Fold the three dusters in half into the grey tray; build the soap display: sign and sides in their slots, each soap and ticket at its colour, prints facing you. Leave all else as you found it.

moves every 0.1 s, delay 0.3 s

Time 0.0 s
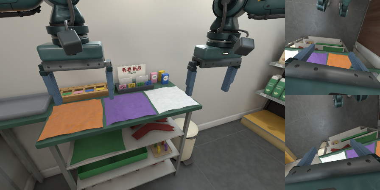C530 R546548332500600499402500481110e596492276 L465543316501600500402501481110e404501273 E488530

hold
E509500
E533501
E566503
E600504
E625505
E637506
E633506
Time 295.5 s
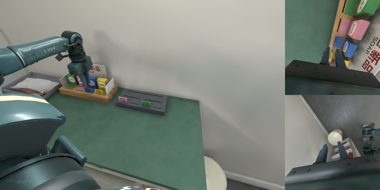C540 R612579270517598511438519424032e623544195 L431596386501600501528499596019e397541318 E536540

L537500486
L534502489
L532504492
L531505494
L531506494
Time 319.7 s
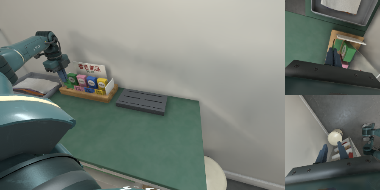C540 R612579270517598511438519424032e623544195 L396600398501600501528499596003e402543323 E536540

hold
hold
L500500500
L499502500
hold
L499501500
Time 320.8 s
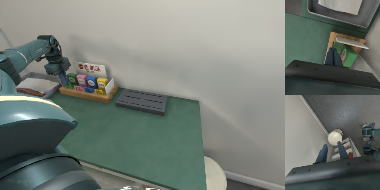C540 R612579270517598511438519424032e623544195 L395604399501600501528499596003e403544324 E536540

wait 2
L499501500500500499500
hold
L500501500
L500501500
L500502500
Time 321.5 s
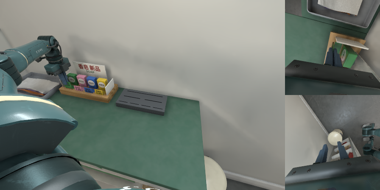C540 R612579270517598511438519424032e623544195 L395604399501600501528499596003e403544324 E536540

L500503500
hold
L500502500
L500502500
L500502500
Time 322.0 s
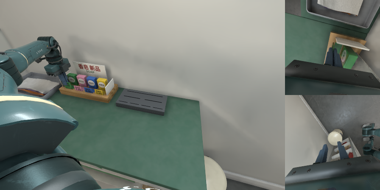C540 R612579270517598511438519424032e623544195 L395605399501600501528499596003e403545324 E536540

L500502500
L500502500
L500502500
L500503500
hold
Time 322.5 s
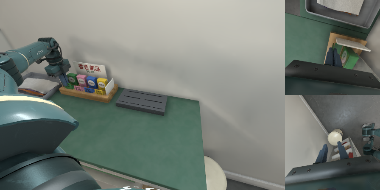C540 R612579270517598511438519424032e623544195 L395607399501600501528499596003e403545324 E536540

L500502500
L500502500
L500503499
hold
L500502500
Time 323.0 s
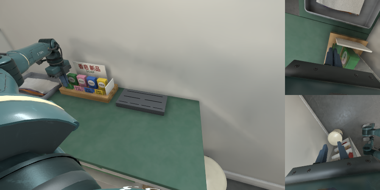C540 R612579270517598511438519424032e623544195 L395608399501600501528499596003e404545325 E536540

L500502501
L500502500
L500502500
L500500500
hold
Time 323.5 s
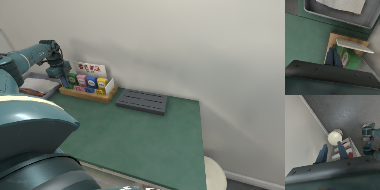C540 R612579270517598511438519424032e623544195 L395609399501600501528499596003e404546325 E536540

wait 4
L500500500500500500510
L500500500500500500507
hold
hold
L500500500500500500507
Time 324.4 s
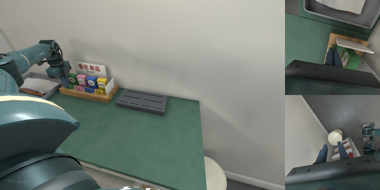C540 R612579270517598511438519424032e623544195 L395609399501600501528499596007e403546324 E536540

hold
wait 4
L500499500
L500495500
L500489500
L500486500
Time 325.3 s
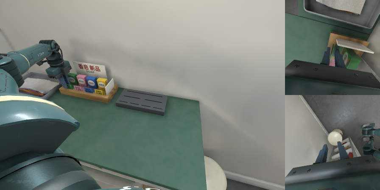C540 R612579270517598511438519424032e623544195 L395609399501600501528499596016e403546324 E536540

L500484498500500500504
L501477491
L500469482500500500516
L500470476
L501477473500500500521
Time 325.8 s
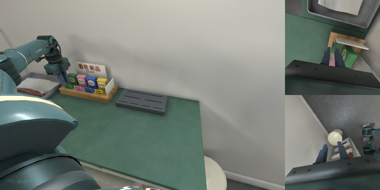C540 R612579270517598511438519424032e623544195 L395603399501600501528499596019e402544324 E536540

L501481472
L501482472500500500521
L501485473
L501490475499500499522
L501492477
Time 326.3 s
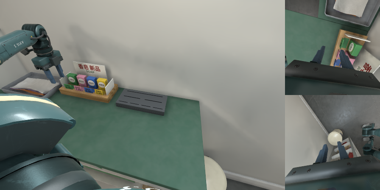C540 R612579270517598511438519424032e623544195 L395588385501600501528498596054e389538308 E536540

L501493478499500500522
L501492477500500500500
L501492477500500500522e492499480
L501492477e492502479
L501493479e494501483
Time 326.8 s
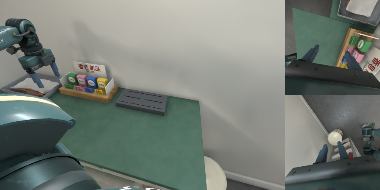C540 R612579270517598511438519424032e623544195 L395583373501600501528499596089e384536299 E536540

L501496487e496499487
L500499495e499499496
hold
hold
hold
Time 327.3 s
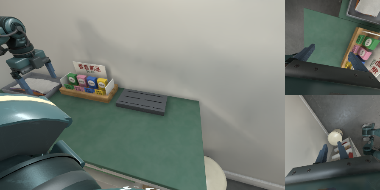C540 R612580270517598511438519424032e623544195 L396580362500600501528499596110e380536289 E536540

hold
hold
hold
hold
hold
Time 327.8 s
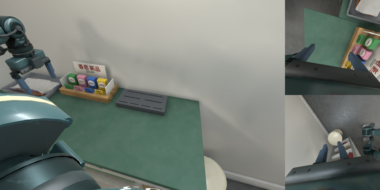C540 R612580270517598511438519424032e623544195 L396580362501600501528499596110e380536289 E536540

hold
hold
hold
hold
hold
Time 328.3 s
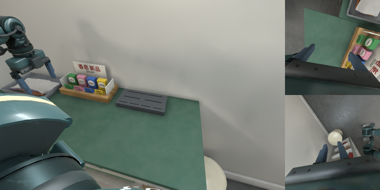C540 R612580270517598511438519424032e623544195 L396580362501600501528499596110e380536289 E536540

done
